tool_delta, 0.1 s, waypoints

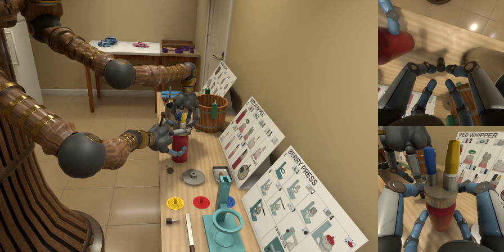R -7 655 1099, 66 32 68, 35 67 -65, 96, tips 0 -59 178, 58 1 178, 4 57 178, -56 -6 178. L 20 663 1264, 0 100 0, -92 0 39, 39, tips 0 30 178, 29 0 179, 0 -29 179, -29 0 179. Base. Camera 783, 3 47 88, 100 -6 0

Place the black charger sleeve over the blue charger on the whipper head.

R499501500502501499485t502519495i471481489m479473491r524522492 L500500515500500500495t500498499i495500498m500505498r505500498 B500500500
